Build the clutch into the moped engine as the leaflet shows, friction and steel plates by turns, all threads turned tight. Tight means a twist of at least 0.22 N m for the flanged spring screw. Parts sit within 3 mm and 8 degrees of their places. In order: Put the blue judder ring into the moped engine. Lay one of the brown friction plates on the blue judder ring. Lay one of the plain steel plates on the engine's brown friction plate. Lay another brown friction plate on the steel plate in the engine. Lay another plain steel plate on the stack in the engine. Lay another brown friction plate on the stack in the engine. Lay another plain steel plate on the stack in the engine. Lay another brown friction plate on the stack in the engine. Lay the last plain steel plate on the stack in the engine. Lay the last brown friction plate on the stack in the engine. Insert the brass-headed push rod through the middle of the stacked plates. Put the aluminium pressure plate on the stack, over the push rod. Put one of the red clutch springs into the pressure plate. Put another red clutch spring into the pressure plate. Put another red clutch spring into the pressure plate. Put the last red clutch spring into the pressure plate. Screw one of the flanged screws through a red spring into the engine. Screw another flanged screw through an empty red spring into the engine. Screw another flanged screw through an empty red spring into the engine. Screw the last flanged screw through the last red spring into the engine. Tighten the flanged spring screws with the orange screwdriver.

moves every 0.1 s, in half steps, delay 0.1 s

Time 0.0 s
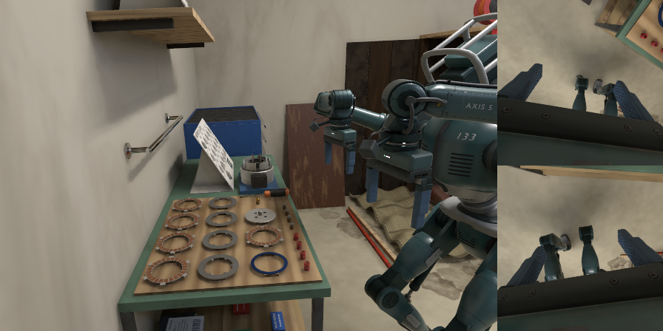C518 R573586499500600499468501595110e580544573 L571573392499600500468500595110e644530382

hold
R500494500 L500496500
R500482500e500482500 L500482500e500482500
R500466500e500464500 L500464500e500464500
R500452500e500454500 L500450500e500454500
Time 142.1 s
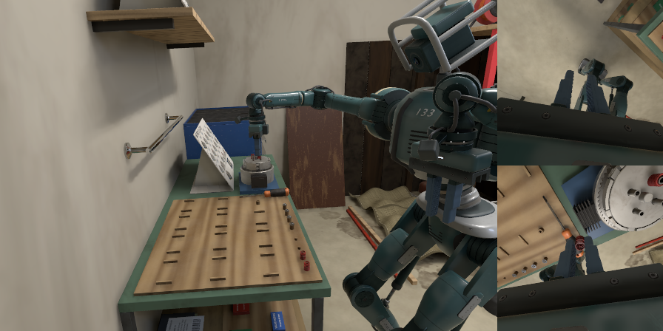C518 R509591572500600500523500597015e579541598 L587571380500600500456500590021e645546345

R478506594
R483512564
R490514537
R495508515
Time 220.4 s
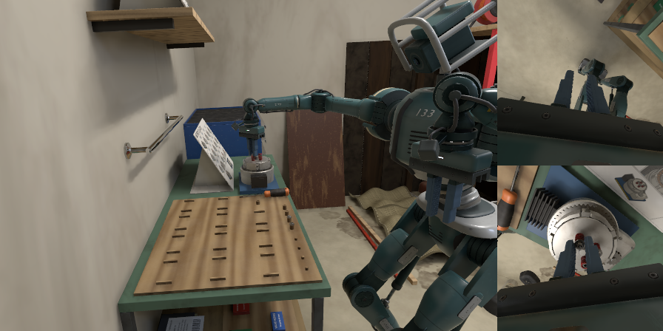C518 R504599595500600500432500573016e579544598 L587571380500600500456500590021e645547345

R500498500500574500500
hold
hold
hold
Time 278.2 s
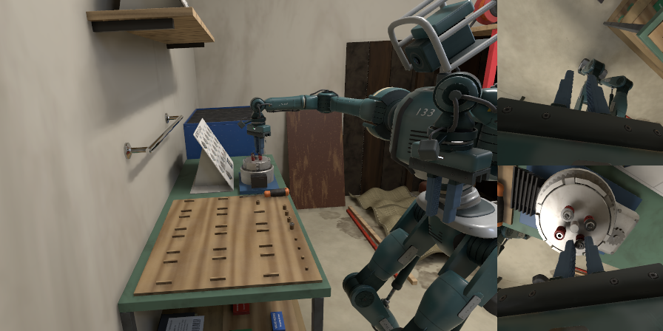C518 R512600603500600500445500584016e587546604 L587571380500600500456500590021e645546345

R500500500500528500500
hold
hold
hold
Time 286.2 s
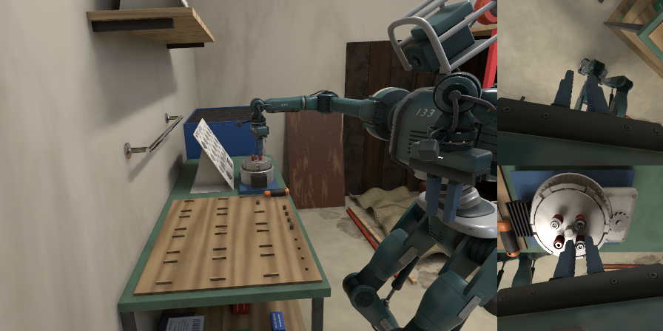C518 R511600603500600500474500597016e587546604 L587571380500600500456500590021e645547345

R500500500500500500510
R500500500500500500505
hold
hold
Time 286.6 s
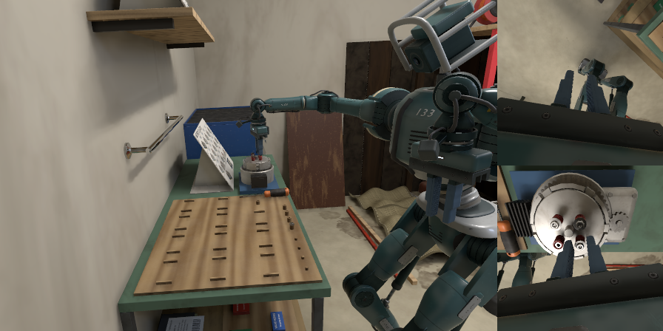C518 R511600603500600500474500597021e587546604 L587571380500600500456500590021e645547345

R501488494500496500500
R504468483500486500500
R507462465500460500511
R510478444500424500500e503488501
R513496433500400500500
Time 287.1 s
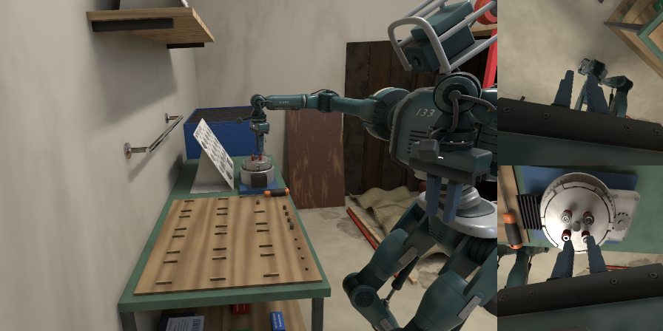C518 R512595599500600500461500592021e588545604 L587571380500600500456500590021e645547345

R514500431500392500500
R514502431499390498500
R512504429497390499500
R512504429497392499500
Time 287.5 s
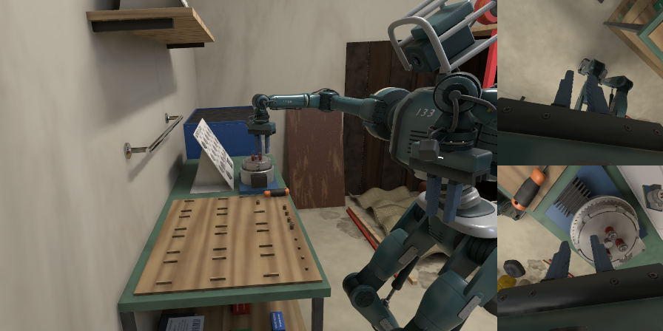C518 R515595585500600500408500539032e588545604 L587571380500600500456500590021e645547345

R512506429498392501500
R514510431500392500500e485494491
R512510432500392500500
R512510432497392499500
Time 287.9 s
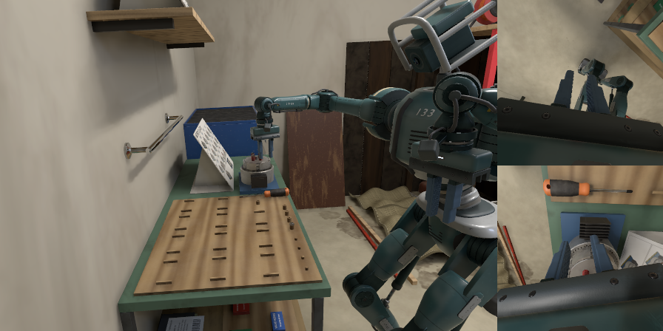C518 R518596568500600500412500452032e584544602 L587571380500600500456500590021e645546345

R514516431497392499500
R514516431498392501500
R512518432498390501500
R512518432498390501500e474498481
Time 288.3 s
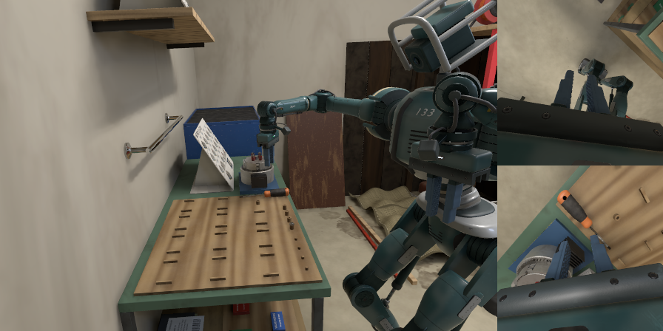C518 R520599555500600500464500407032e581545600 L587571380500600500456500590021e645546345

R513518433500392500500e473494479
R513516433499392498500
R512518432497392499500
R512520432497392499500
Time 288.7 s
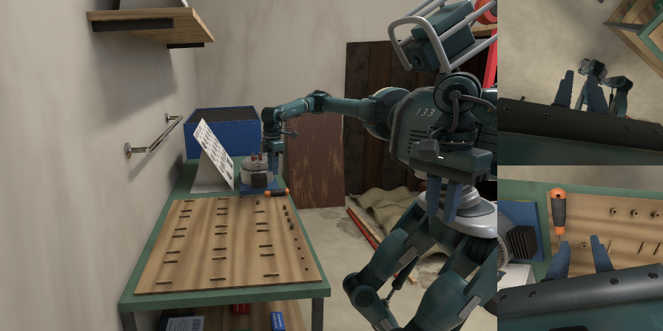C518 R523603538501600500552500414032e573545593 L587571380500600500456500590021e645546345

R512518432498392501500
R512518432498392501500e466500464
R513518433498392501500
R513518433498392501500
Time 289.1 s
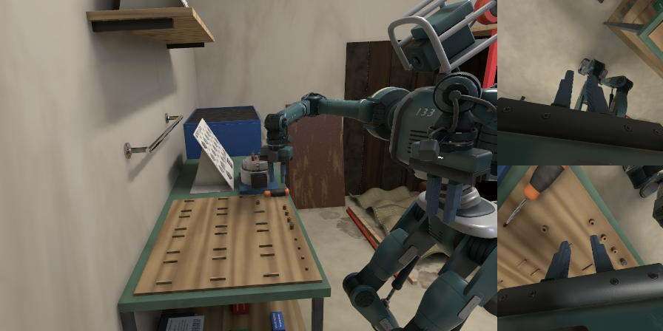C518 R525607525500600500595500468032e567546588 L587571380500600500456500590021e645546345

R512518432497390499500
R512518432499390498500
R512518432500392500500e469504453
R513518433498392501500e470504451
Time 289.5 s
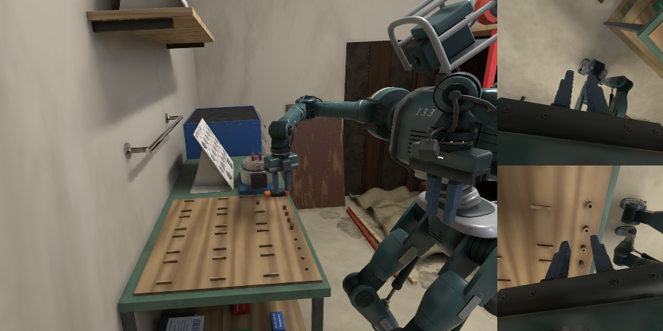C518 R528611509501600500584499555032e558548576 L587571380500600500456500590021e645546345

R511518434498392501500e471508450
R512518432497394499500e472510447
R512520432500400500500e475508440
R510522440498426501500
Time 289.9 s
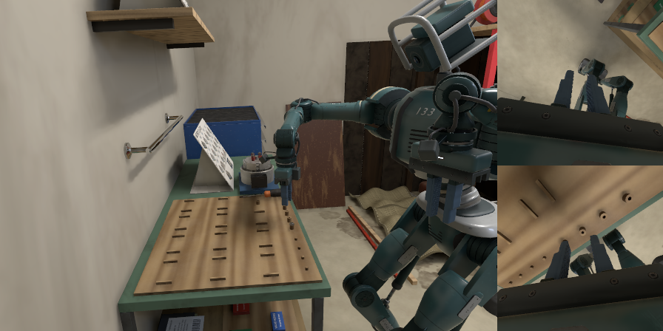C518 R531615496500600500529500596032e554549567 L587571380500600500456500590021e645546345

R509528454498464501500
R507524472
R502512487
hold
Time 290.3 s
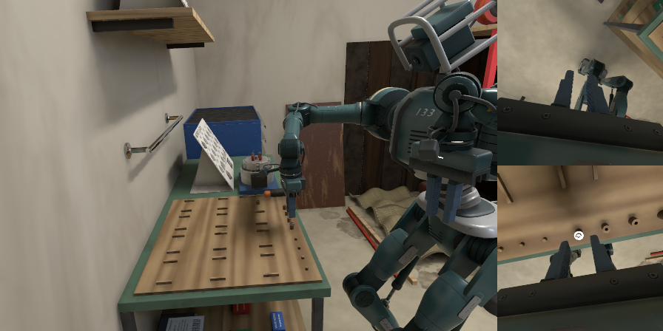C518 R533620486500600500495500600032e551552558 L587571380500600500456500590021e645546345

R500500500
hold
R500512500
R501532502
R501542502
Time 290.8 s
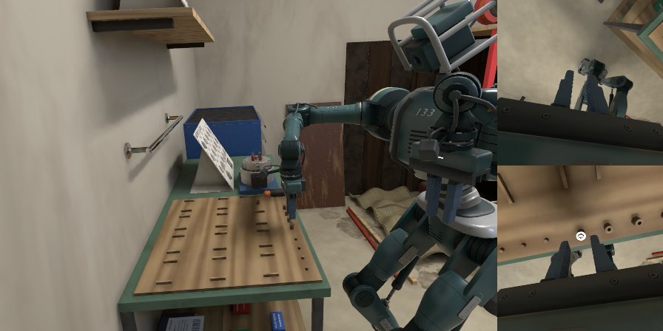C518 R532621485500600500496500600032e550552558 L587571380500600500456500590021e645546345

R501536502
R502524499
R502512499
hold
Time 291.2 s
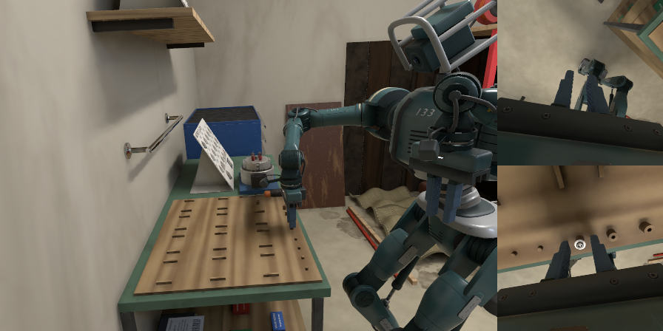C518 R533629486500600500496500600032e551556557 L587571380500600500456500590021e645546345

hold
hold
R500498500502498499478
hold
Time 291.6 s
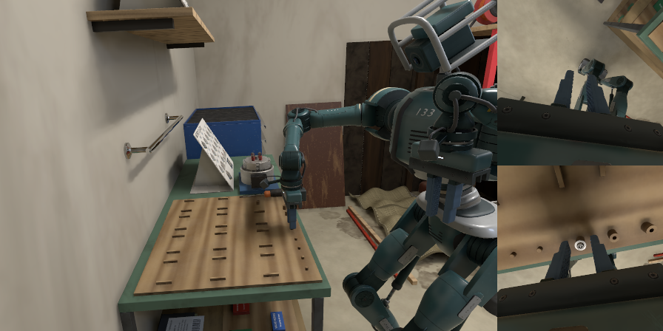C518 R533629486500600500496500600031e551556557 L587571380500600500456500590021e645546345

R500500500500500500500
hold
hold
hold
R498492501
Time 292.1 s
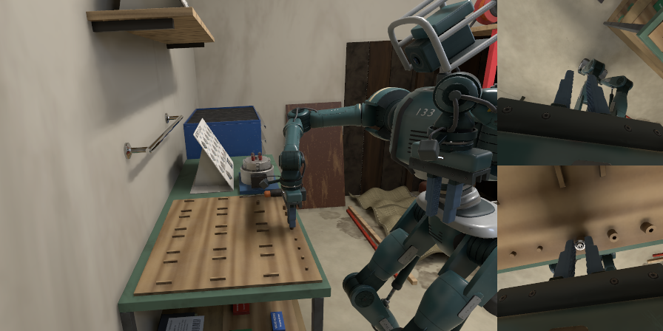C518 R533629486500600500495500600016e551556557 L587571380500600500456500590021e645546345

R498478501
R498458501
R499442506
R494430525
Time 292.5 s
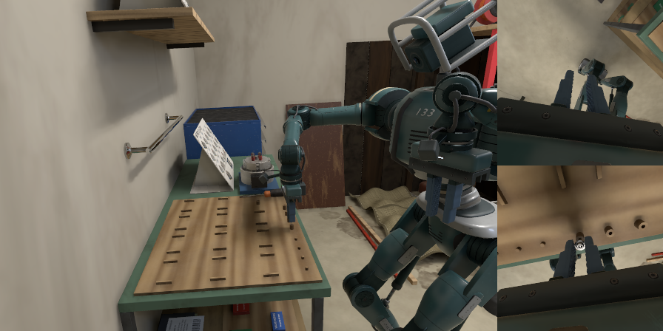C518 R533621486500600500495500600016e551552558 L587571380500600500456500590021e645546345

R489420554500504500500
R483426586500506500500
R479442611502508499500
R476454625502508499500e553476590
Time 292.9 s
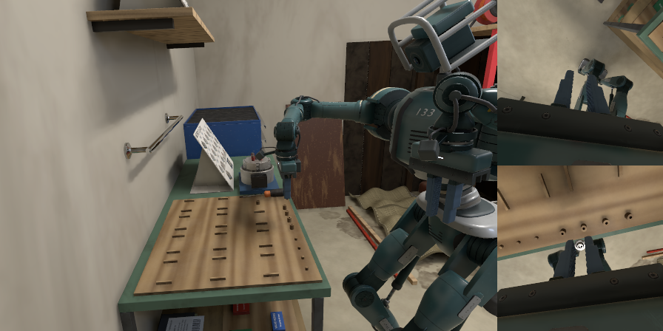C518 R529606503500600500499500600016e557546573 L587571380500600500456500590021e645546345

R474458626502508499500e558482586
R474460626500508500500e562486577
R474460629500508500500
R474464629502510499500
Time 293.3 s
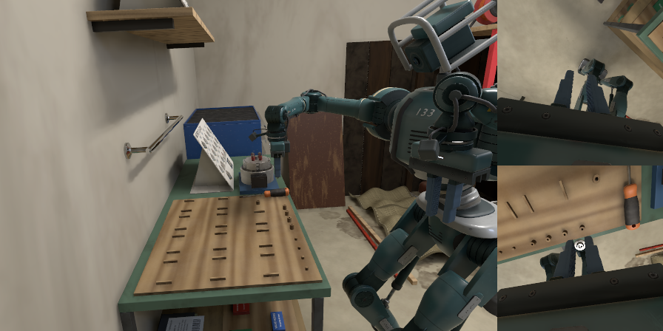C518 R524597530500600499505501600016e570543590 L587571380500600500456500590021e645547345

R472466630502510499500
R473476632502508499500
R473484632500508500500
R471492633501508502500e537498526
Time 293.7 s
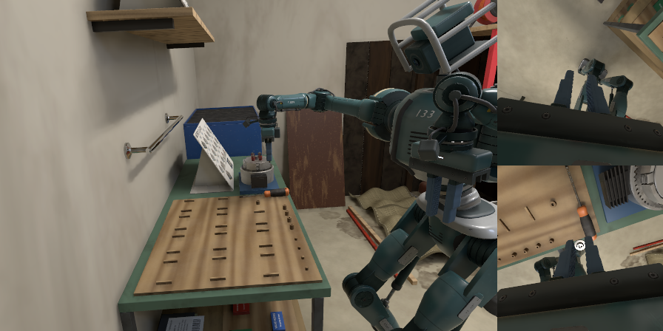C518 R519592555501600499511501599016e579543598 L587571380500600500456500590021e645547345

R471498633503508501500
R474500626503508501500
R477504615
R480506593500502500500
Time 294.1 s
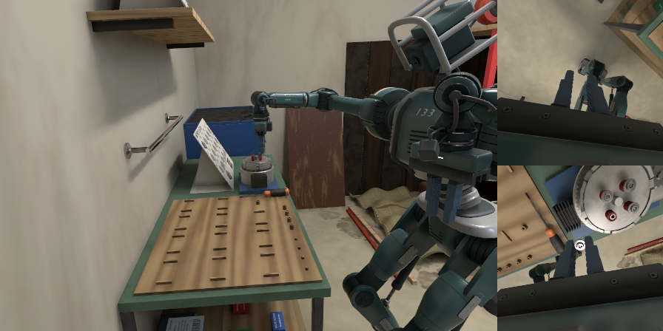C518 R513591586500600500517500599016e586544603 L587571380500600500456500590021e645547345

R484512566
R490514537
hold
R498502501
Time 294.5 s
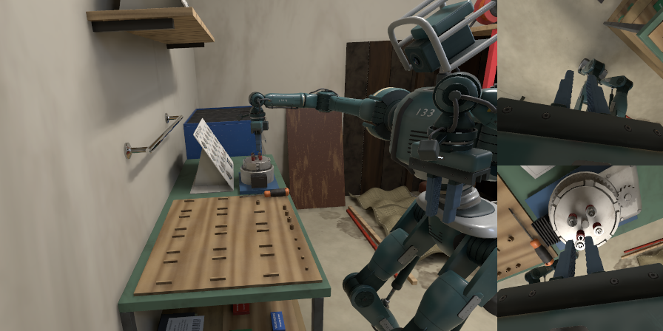C518 R511593595501600500517500599016e586545603 L587571380500600500456500590021e645547345

hold
hold
R502500499
R503500498
R504502500
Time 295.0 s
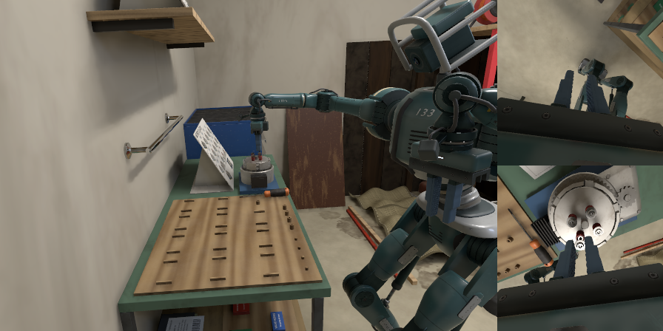C518 R511593595501600500517500599016e586545603 L587571380500600500456500590021e645547345

R503504501
R502508499
R502510499
R500510500
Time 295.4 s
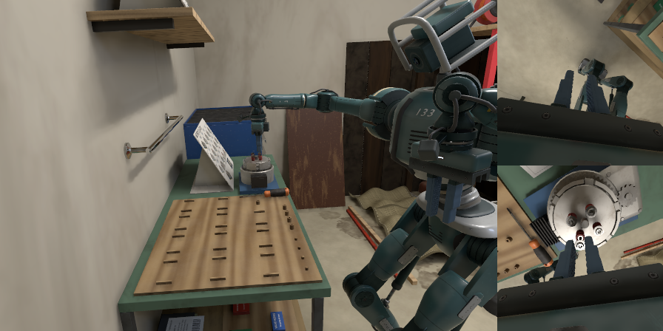C518 R512594595501600500517500599016e586545603 L587571380500600500456500590021e645547345

R500510500
R500510500
R500510500
R500510500
